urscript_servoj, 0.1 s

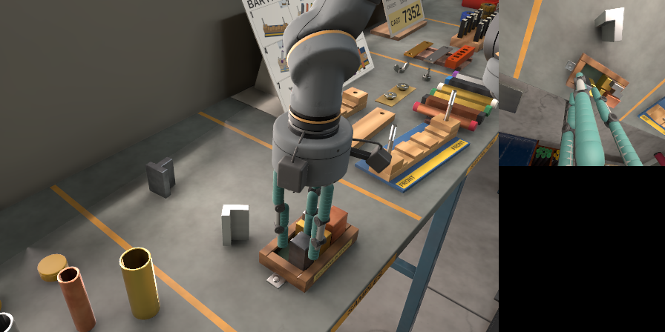R joints 22 -66 33 122 -7 28 -22, 433 163 74, 0 0 -100, 86 -50 0, 42. Torso joints 819. Base. Camera 275 632 567, 38 -71 -59, -88 -47 0
servoj([0.3811, -1.1559, 0.5829, 2.1301, -0.1256, 0.4931, -0.3926])
rq_move(171)
set_torso([0.819])
set_base([0.000, 0.000, 0.0000])

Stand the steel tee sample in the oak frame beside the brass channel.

servoj([0.3657, -1.0941, 0.5218, 2.0725, -0.1611, 0.6319, -0.5208])
set_base([0.000, 0.000, -0.0001])
